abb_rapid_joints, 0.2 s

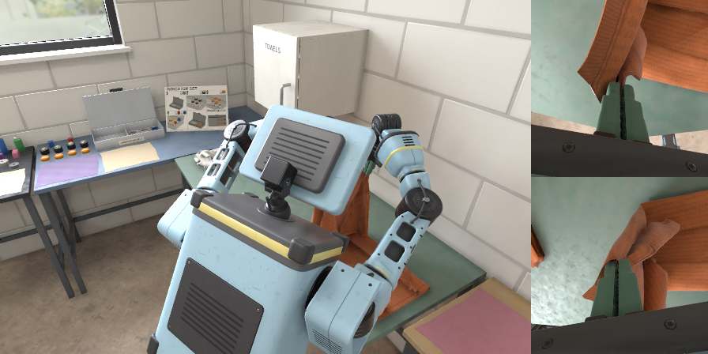R joints 135 9 -73 55 -86 98 72, 629 -36 316, 16 22 -96, -36 -89 -26, 2. L joints 147 18 -82 96 -71 104 59, 453 45 319, 14 3 -99, -37 -92 -9, 2. Torso joints 364. Base. Camera -432 -419 950, 66 54 -52, 62 -78 -1
T_ROB_R: MoveAbsJ [135.3,8.7,-73.2,55.3,-86.5,98.5,72.3], vmax, fine, tool0;
T_ROB_R: g_MoveTo 1.9;
T_ROB_L: MoveAbsJ [146.6,18.5,-81.6,96.5,-71.1,103.6,58.7], vmax, fine, tool0;
T_ROB_L: g_MoveTo 2.3;
Set_torso [363.9];
Set_base [0.0,0.0,0.0];

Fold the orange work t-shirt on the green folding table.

T_ROB_R: MoveAbsJ [135.1,12.7,-72.1,60.1,-85.5,98.9,73.5], vmax, fine, tool0;
T_ROB_R: g_MoveTo 1.4;
T_ROB_L: MoveAbsJ [147.6,15.3,-81.3,94.8,-70.7,104.1,60.2], vmax, fine, tool0;
T_ROB_L: g_MoveTo 0.6;
Set_base [0.1,0.1,0.0];
